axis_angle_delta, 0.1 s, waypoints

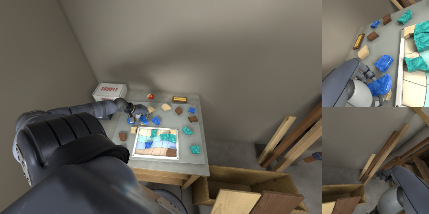R 487 -363 438, 0 0 -100, 100 0 0, 96, tips 15 -12 123, 21 106 124, 4 106 125, -13 107 122, -28 104 102. L 389 434 63, 0 1 -100, -96 29 0, 18, tips 15 -23 124, 15 -68 125, 6 -45 63, -10 -43 56, -22 -41 51. Head 40 50. Camera 109 50 736, 49 41 -77, 64 -77 0

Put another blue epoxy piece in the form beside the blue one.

right position: 0.1 0.0 0.0
left position: -3.0 -8.5 0.0; rotation: -0.01 0.00 -1.00 57.7; gripper: 0.3; thumb: 0.2 -2.0 -0.5; index: 0.3 1.9 -0.6; middle: 0.0 0.0 0.0; ring: 0.0 0.0 0.0; little: 0.1 0.1 0.0
head: -0.4 0.0
